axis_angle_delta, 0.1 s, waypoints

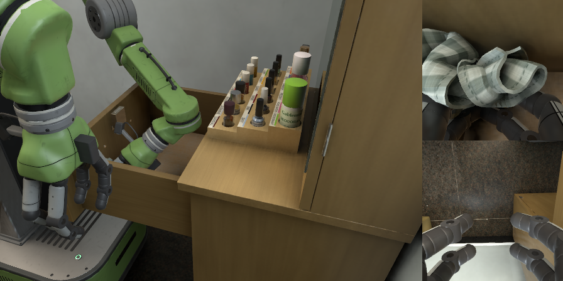R 451 -360 213, 0 0 -100, 0 100 0, 37, tips 19 -27 147, 18 27 147, -18 26 147, -18 -27 146. L 316 -130 18, -61 -47 -64, -16 86 -47, 0, tips 18 5 148, 18 -8 147, -18 -13 148, -18 -6 143. Base. Camera 725 -613 564, -24 78 -57, 95 30 1

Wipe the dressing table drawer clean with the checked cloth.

right position: 0.1 -0.1 -0.1; rotation: 0.13 0.14 0.98 0.9; gripper: 3.8; thumb: 0.0 0.0 0.0; index: 0.0 0.0 0.0; middle: 0.0 0.0 0.0; ring: 0.0 0.0 0.0
left position: -0.6 -0.2 -0.8; rotation: 0.95 0.30 0.05 1.5; thumb: 0.0 -3.5 -2.4; index: 0.0 4.3 -3.6; middle: 0.0 5.0 -3.7; ring: 0.0 -3.4 -3.0
base: 0.0 0.0 0.0
